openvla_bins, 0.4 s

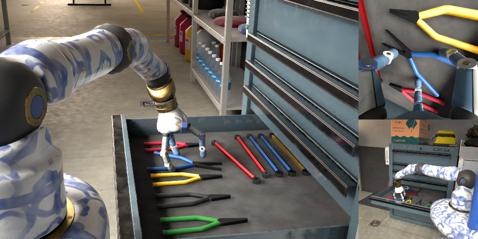R 12 107 1235, 29 91 31, -95 23 21, 96, tips 0 -55 147, 49 28 147, -49 28 147. Camera 574, 2 -93 -36

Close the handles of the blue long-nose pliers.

124 129 127 128 114 122 160 128 127 128 124 125 128 130 127 128
